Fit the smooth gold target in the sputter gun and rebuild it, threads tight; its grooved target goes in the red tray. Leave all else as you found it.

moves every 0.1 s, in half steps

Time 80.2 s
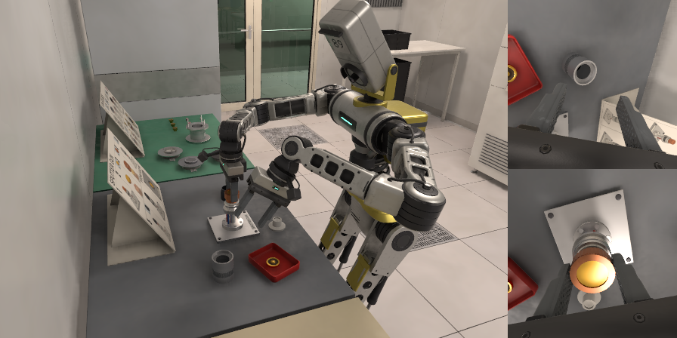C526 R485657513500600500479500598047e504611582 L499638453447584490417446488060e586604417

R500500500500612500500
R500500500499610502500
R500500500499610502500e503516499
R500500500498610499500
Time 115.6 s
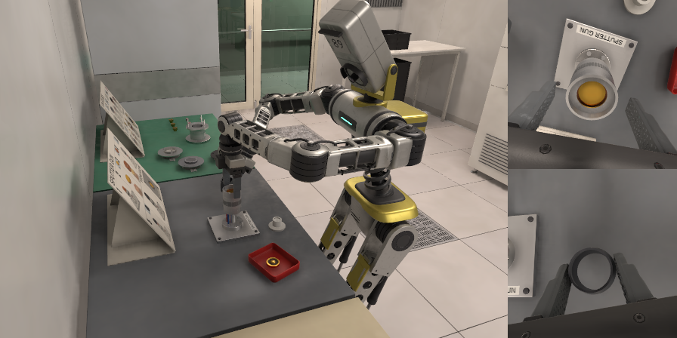C526 R478668554452583472450500587051e519621640 L485649512499600500539501408084e536600460

R510414433500480500500 L512460452501488512500
R511414431500480500500 L517474430501482519500
R512416430500480500500e464466445 L522486412501478523500
R512420425500480500500e465460443 L524490404502476526500
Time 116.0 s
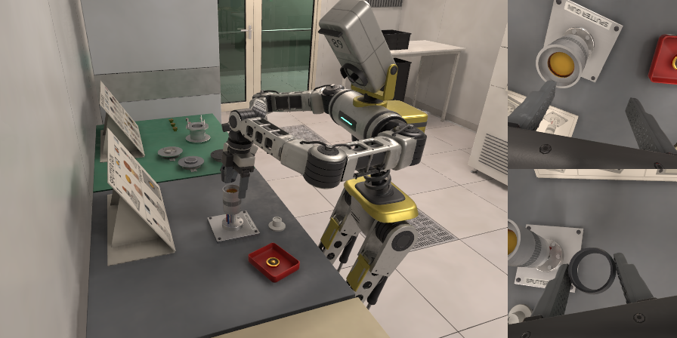C526 R480650539457583466438500578051e511615629 L489643498485599500550507414084e544597444

R513432421500480500500 L525490402501476528500
R515448413500480500500 L525492402501476528500
R515470411499482502500 L523490401502476526500
R514492417499484502500 L524490399502476526500
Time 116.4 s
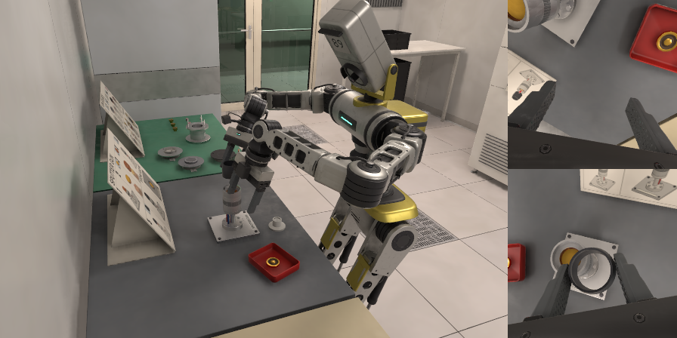C526 R483639521462584460427500568051e505609613 L494641476465594497562521424084e563599427

R510508438497488501500 L525490402500476525500
R505518464498492499500 L524492408500478525500
R502522488 L520492424500482521500
R499516497 L512494447500486513500
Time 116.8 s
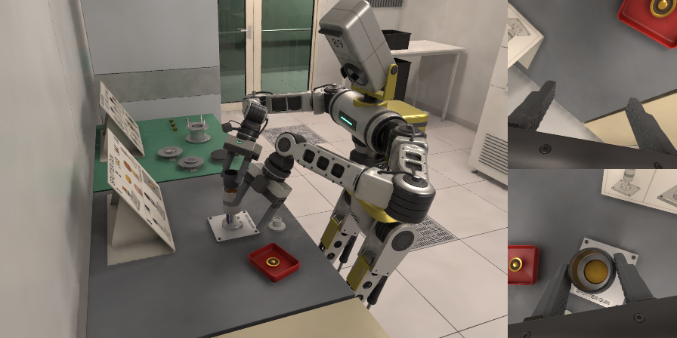C526 R484642512465583457423500564051e503611606 L498639457450586491568533435084e582601418

R500510500 L506496472501492507500
L502498488
hold
hold
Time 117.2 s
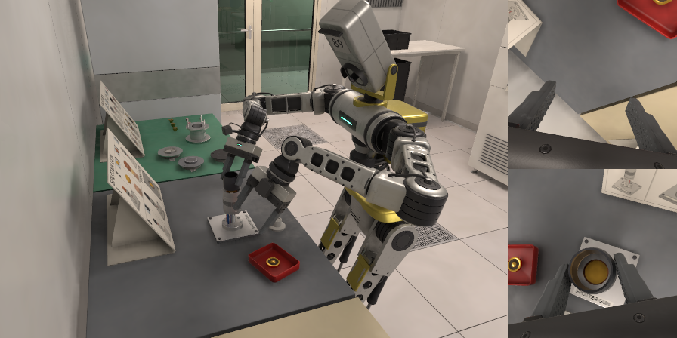C526 R484643512465583457423501564051e504611606 L499638453447584490569536438084e586601416

hold
R500500500
R500502500
R502504501
R502506501
